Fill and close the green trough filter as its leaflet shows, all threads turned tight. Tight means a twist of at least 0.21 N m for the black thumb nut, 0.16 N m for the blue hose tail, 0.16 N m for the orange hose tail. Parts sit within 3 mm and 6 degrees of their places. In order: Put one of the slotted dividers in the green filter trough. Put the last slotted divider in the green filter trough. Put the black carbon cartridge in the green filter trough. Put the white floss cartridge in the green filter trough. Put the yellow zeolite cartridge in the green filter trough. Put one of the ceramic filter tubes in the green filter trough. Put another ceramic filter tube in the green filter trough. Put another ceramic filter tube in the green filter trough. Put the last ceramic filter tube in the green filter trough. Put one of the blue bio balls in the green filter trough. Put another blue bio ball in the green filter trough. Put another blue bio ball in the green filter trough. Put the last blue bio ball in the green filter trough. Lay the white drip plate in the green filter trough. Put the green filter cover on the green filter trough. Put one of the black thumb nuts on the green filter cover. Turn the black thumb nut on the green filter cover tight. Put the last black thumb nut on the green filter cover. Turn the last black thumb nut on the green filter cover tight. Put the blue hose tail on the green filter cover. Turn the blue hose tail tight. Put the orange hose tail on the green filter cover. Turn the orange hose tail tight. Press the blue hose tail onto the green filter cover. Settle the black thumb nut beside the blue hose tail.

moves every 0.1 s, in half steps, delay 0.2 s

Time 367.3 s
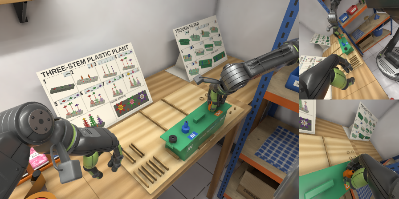C537 R560628407500600500520500598019t516529624i522563625m504563625r487557622l473560609e631560400 L474604320500600500427500432019t515470624i524436626m506435626r490460566l479461560e449562232

R501498498500560500500
hold
hold
hold
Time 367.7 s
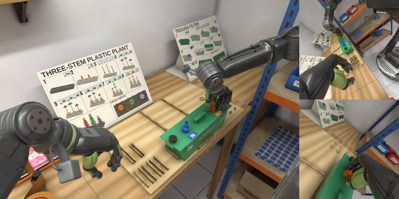C537 R560628407501600501571499571019t516529624i522563625m504564625r487557622l473560609e614561403 L474604320500600500427500432019t515470624i524436626m506435626r490460566l479461560e449562232

R503496499t501510497i499494498m500496498
R503496499500492500500t500502500i500499500m500499500e500482500 Le498500504
R501494498500452500500t500499500i500502500m500502500r500502500l500502500e524468497
R502492496498408499500t500497500i500504500m500504500r500504500l500504500
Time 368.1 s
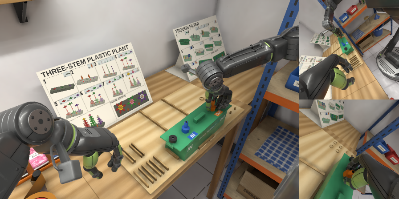C537 R560628408501600501570499571020t516529624i522563625m504564625r487557622l473560609e614561403 L474604320500600500427500432019t515470624i524436626m506435626r490460566l479461560e449562231

R502492496498386499500t500494500i500506500m500507500r500509500l500508500
R505494496500384500500t499494500i500506500m500506500r500510500l500509500
R505496496500386500500t499497500i500504500m500504500r500509500l500509500
R504498497500388500500i499501500m500501500r500506500l500506500
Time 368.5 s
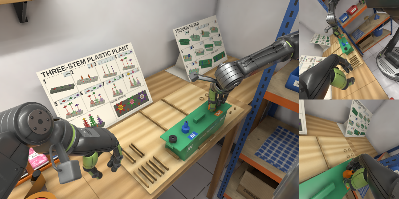C537 R560627407501600500511500599030t516524625i522569625m504569626r487564622l473566609e625556401 L474604320500600500427500432019t515470624i524436626m506435626r490460566l479461560e449561231

R503498499499398502500
R503498499499412502500
R503498499499418502500
R503498499499424502500
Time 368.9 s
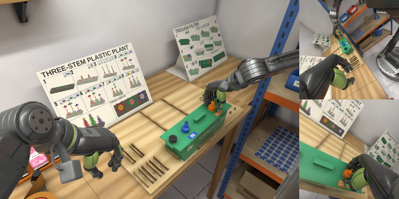C537 R560626407501600499438501578034t515522624i521571625m504571626r487571622l473573609e649559392 L474604320500600500427500432019t515470624i524436626m506435626r490460566l479461560e449561232

R502498501499430502500
R502498501499434502500
R503496499499434502500
R501498498500432500500
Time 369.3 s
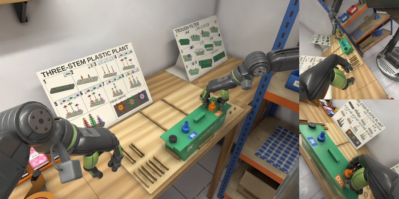C537 R561627407501600499406501534034t515522624i521571625m504571626r487571622l473573609e656560387 L474604320500600500427500432019t515470624i524436626m506435626r490460566l479461560e449561232

R501498498500430500500
R501498498500426500500e464486524 Le498500499
R501498498500416500500
R500496500499406502500
